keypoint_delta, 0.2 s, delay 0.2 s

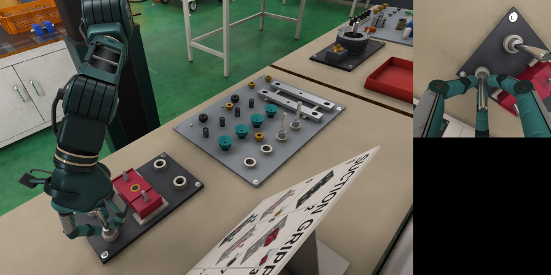R -220 440 274, 1 100 1, 58 -2 81, 18, tips 0 -17 152, 15 9 152, -15 9 153. Base. Camera 1350, -4 66 75, 100 6 0

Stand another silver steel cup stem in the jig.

R500497500496501495503501505t500497500i503502500m497502500
